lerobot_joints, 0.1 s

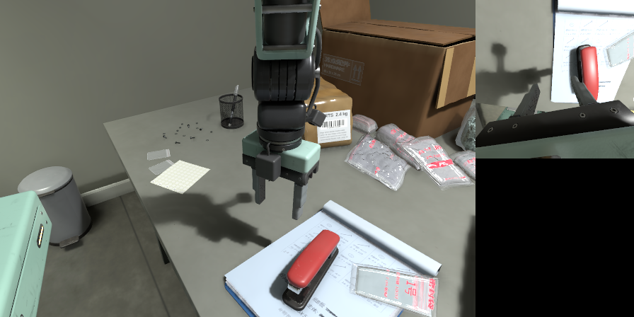R joints 4 44 27 122 -48 25 31, 614 8 109, 0 0 -100, 51 -86 0, 62. Torso joints 716. Camera 413 -332 443, 31 79 -52, 92 -39 -5
{"j1.pos": 4.3, "j2.pos": 43.7, "j3.pos": 27.2, "j4.pos": 122.3, "j5.pos": -48.3, "j6.pos": 25.2, "j7.pos": 30.6, "grip.pos": 56, "t1.pos": 715.9}

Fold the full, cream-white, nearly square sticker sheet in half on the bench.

{"j1.pos": -4.0, "j2.pos": 44.3, "j3.pos": 27.0, "j4.pos": 121.3, "j5.pos": -47.7, "j6.pos": 25.4, "j7.pos": 36.8, "grip.pos": 27, "t1.pos": 716.1}
